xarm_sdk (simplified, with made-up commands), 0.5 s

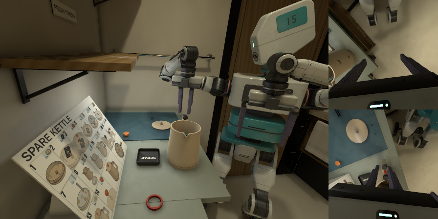R 348 -349 993, -1 0 -100, -2 100 0, 32. L 439 -37 981, 0 0 -100, 0 100 0, 128. Base. Camera 1043 -163 1261, -86 -36 -35, -40 91 5
right.set_servo_cartesian([348.5, -349.2, 993.4, 179.8, -0.6, -179.0])
right.set_gripper_position(214)
left.set_servo_cartesian([438.9, -37.1, 981.2, 180.0, 0.0, -180.0])
left.set_gripper_position(850)
base.move(0.0, 0.0, 0.0)

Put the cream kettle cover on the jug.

right.set_servo_cartesian([352.4, -408.1, 1003.4, 180.0, -5.9, -198.4])
left.set_servo_cartesian([439.3, -37.4, 980.9, 180.0, 0.0, -180.0])
